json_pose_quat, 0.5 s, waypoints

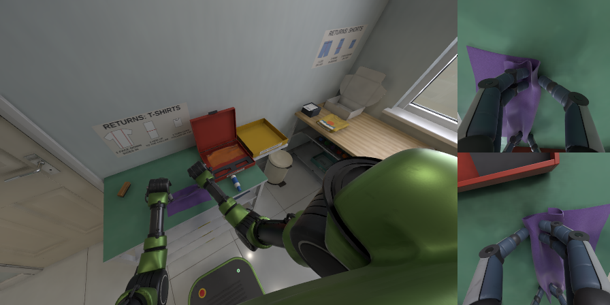R 606 -85 798, 0 0 -100, -100 5 0, 15, tips 0 -17 146, 12 16 146, -12 15 147. L 597 102 798, 0 0 -100, 100 9 0, 14, tips 0 16 145, 12 -16 146, -12 -15 146. Base. Camera 103 -34 1615, 60 -29 -75, -43 -90 0
{"right": {"position": [0.606, -0.085, 0.798], "rotation": [0.001, -0.688, 0.725, -0.001], "gripper": 0.015, "thumb": [0.000, -0.017, 0.146], "index": [0.012, 0.016, 0.146], "middle": [-0.012, 0.015, 0.147]}, "left": {"position": [0.597, 0.102, 0.798], "rotation": [0.001, -0.675, -0.738, 0.000], "gripper": 0.014, "thumb": [0.000, 0.016, 0.145], "index": [0.012, -0.016, 0.146], "middle": [-0.012, -0.015, 0.146]}, "base": [0.000, 0.000, 0.000]}

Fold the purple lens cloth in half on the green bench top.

{"right": {"position": [0.598, -0.085, 0.794], "rotation": [-0.001, -0.688, 0.726, 0.000], "gripper": 0.006, "index": [0.012, 0.007, 0.147], "middle": [-0.012, 0.005, 0.147]}, "left": {"position": [0.590, 0.103, 0.794], "rotation": [0.001, -0.675, -0.737, 0.000], "gripper": 0.000, "thumb": [0.000, 0.007, 0.145], "index": [0.012, -0.009, 0.147], "middle": [-0.012, -0.008, 0.147]}}
